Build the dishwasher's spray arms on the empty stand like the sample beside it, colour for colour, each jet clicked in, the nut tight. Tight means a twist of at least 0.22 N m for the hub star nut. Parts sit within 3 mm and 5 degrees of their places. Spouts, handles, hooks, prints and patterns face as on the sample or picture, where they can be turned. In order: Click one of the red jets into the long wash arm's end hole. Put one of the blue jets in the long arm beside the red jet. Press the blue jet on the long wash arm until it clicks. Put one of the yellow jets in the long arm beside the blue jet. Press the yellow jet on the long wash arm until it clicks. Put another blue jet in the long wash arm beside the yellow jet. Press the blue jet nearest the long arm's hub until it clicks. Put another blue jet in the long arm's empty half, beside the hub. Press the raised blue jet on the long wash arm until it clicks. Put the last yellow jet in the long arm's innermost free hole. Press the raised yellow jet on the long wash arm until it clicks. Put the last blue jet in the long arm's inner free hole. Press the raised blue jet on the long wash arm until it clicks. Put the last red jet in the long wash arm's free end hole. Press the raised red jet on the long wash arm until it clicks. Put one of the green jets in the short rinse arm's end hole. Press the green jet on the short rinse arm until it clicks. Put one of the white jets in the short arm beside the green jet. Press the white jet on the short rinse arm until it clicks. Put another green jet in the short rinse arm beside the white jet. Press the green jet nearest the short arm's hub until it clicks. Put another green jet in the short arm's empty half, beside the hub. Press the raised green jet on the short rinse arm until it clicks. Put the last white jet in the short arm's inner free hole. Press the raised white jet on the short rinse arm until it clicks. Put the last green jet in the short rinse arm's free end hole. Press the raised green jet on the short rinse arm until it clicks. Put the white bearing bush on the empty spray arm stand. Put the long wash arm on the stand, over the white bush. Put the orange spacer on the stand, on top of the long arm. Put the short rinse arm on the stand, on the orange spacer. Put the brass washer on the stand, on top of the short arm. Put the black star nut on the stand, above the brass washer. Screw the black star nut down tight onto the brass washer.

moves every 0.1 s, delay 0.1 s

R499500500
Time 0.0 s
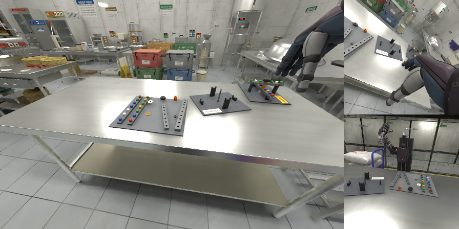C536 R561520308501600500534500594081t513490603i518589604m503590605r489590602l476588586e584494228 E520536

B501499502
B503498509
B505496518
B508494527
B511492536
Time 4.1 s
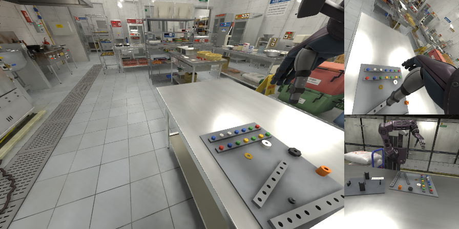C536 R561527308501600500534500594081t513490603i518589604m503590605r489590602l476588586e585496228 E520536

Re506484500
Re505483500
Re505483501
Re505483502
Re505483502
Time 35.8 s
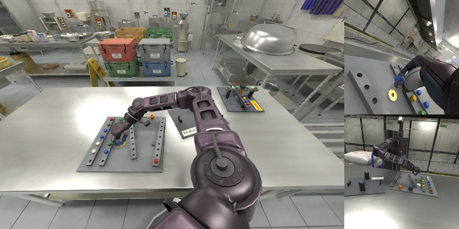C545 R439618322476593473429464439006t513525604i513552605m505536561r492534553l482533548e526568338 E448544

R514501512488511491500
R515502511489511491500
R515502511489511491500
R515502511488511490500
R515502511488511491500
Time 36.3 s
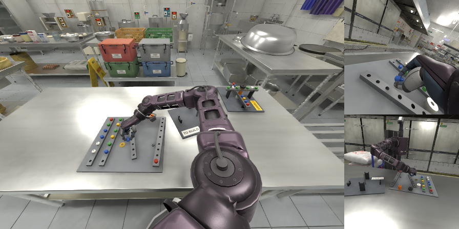C545 R447619328484589457413466463006t513525604i513552605m505536561r492534553l482533548e532567338 E448544

R515503512489511491500e512504497
R515503512489511491500e511507497
R515504511488511491500
R515504511488511491500
R515504511488511491500
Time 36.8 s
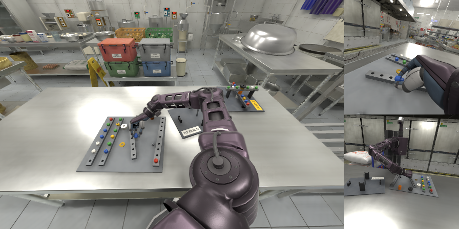C545 R455620334488580441403477489006t513525604i513552605m505536561r492534553l482533548e537568337 E448544

R515504511489511490500e508504497
R515504512489511490500e509505496
R515506510489511491500e506505498
R513507509489511491500e505505498
R510508507491509493500e502504499
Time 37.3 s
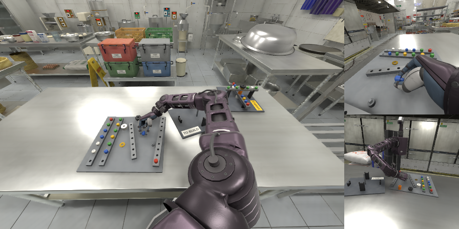C545 R463623340487568428401494512006t513525604i513552605m505536561r492534553l482533548e541570335 E448544

R506509504e500505499
R503509502499501499500e498508499
R501510500
R500507499
hold
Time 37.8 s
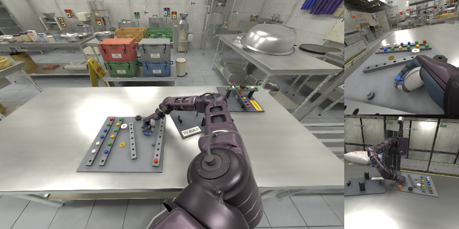C545 R465628342486564425402500518006t513525604i513552605m505536561r492534553l482533548e541573335 E448544

hold
Ri500499500m500500499
Rt500501500
Rt500499500i500501500m500500501
Rt500497500i500502500m500500501
Rt500495500i500504500
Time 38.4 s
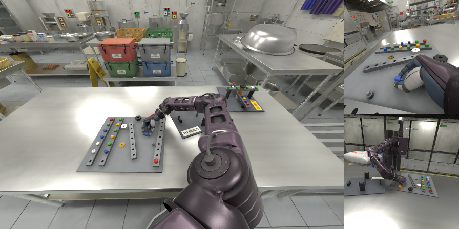C545 R465628342486565425402500518007t513525604i513552606m505536560r492534553l482533548e541573335 E448544

Rt500494500i500507500r500500501l500500501
Rt500496500m500500501
hold
Rr500500501l500500501
Rl500500501
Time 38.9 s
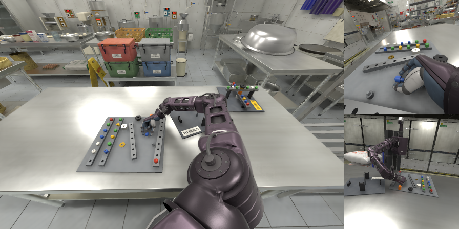C545 R465628342486565425402500518017t512519604i513560606m505537562r492534555l482533550e541573335 E448544

Rl500500501
R500500499501501500500
R500499498504501499500l500500501
R499499498506500499500
R499499498506499499500
R499499499506500499500
R500498499506500499500l500500499
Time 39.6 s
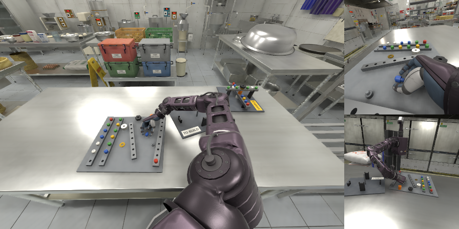C545 R465628342487570430402500518017t512519604i513560606m505537562r492534555l482533551e543572335 E448544

R500499498509500498500
R499499497513500497500
R499498497516500497500
R500498496518500496500
R500498496519500496500
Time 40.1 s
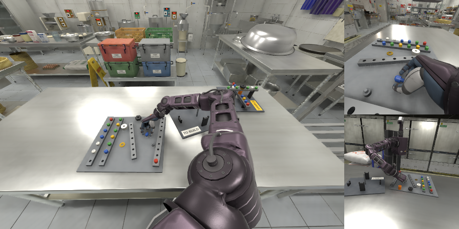C545 R465628342490583444402500518017t513519604i513560606m505537562r492534555l482533550e547568334 E448544

R499498496519500496500
R499499496519500496500
R499499496519500496500
R499499497519500496500
R499499496519500496500
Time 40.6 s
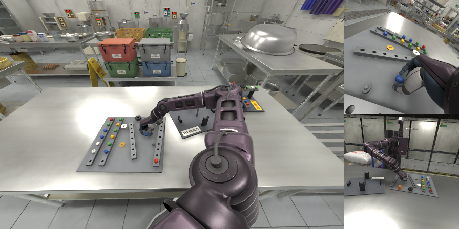C545 R465628341496597476402501518017t513519604i513560605m505537562r492534555l482533550e551563333 E448544

R499500496520500496500
R499500496520500496500
R499500497520500496500
R499501497519500496500
R499501497519500496500
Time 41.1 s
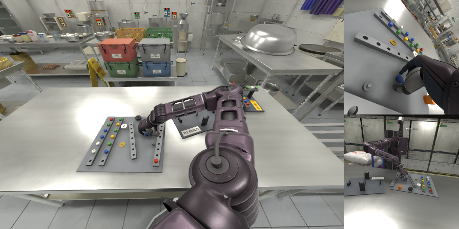C545 R465628341503599512402500519017t513519604i513560605m505537562r492534555l482533550e551563333 E448544

R499501497520500496500i499501500
R499502497520500496500
R499502497519499496500
R499501498518500496500
R499501498516500496500
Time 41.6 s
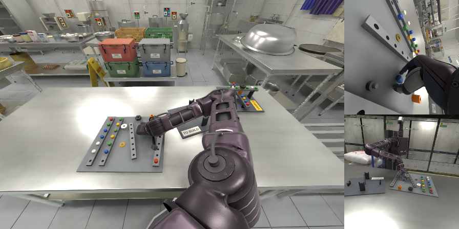C544 R465628341508589545402500518017t512519604i512560605m505537562r492534555l482533550e547568334 E448544

R499501497513500497500e489505503
R500500498509500498500
R500500499506500499500
R500501499504500499500
R499500498504500499500
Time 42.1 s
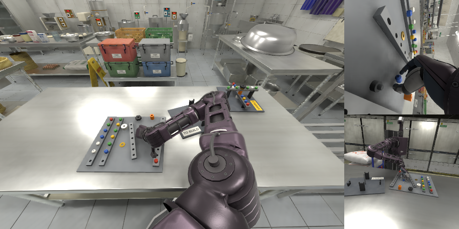C545 R465628341512577562402500519017t512519604i512560605m505537562r492534555l482533550e542571335 E448544

R499500498505500499500
R499500498505500499500
R500500499505500499500
hold
hold
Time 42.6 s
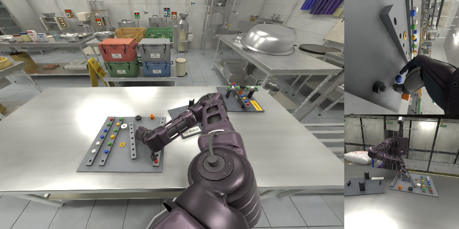C545 R465628341513572569402500519017t512519604i512560605m505537562r492534555l482533550e540573335 E448544

Rt500501500i500498500
Rt500505500i500494500
hold
Rt500504500i500494500
Rt500504500i501494500
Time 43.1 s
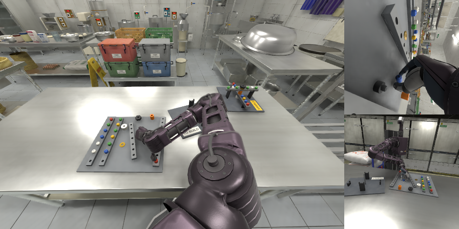C545 R465628341513571569402500519011t513523604i512555606m505536562r492534555l482533550e539573335 E448544

Rt500504500i501494500
Rt500504500i501494500
Rt500502500i500497499
Rm500500499r500500499
Rl500500499
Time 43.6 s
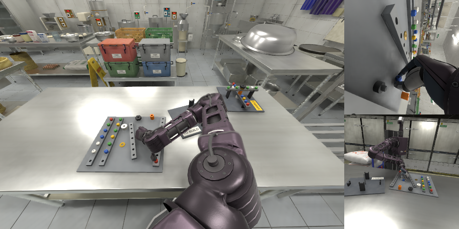C545 R465628341513571569402500519007t512525605i513551606m505537562r492534555l482533550e539573335 E448544

Rm500500498
R499495499
R499488499
R498486499497500500500
R497488499491500501500
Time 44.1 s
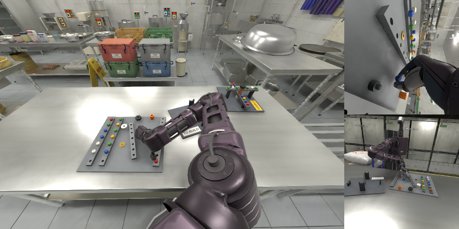C545 R465625340513571569402500519007t512524605i513551606m505537560r492534554l482533549e540572335 E448544

R496492499486500503500
R495494499483500504500
R493495499481500504500
R492496499481500504500
R492496499481500504500
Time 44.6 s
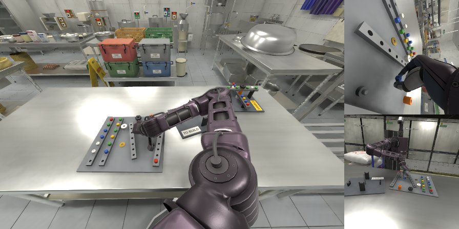C545 R462622340509588546402500518007t512524605i513551606m505537560r492534554l482533549e544567335 E448544

R492496499481500504500
R492496499481500504500
R493497500481500504500
R493497500481500504500
R493497499481500504500
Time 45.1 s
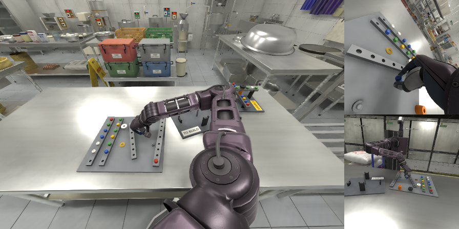C545 R458621339503599513402500518007t512524605i513551606m505537560r492534554l482533549e546564335 E448544

R493497499481500504500
R493498499481500504500
R493498499481500504500
R493498499481500504500
R492498499481500504500
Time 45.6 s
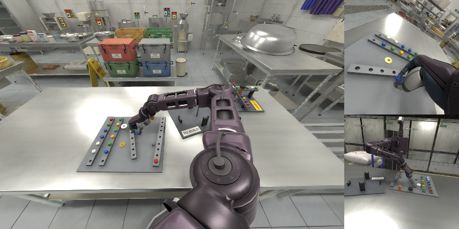C545 R454620337496597478402500518007t512524605i513551606m505537560r492534554l482533549e544564336 E448544

R491498498481500504500
R492499498481500503500
R493498498481500503500
R494499498481500504500
R495500499481500504500
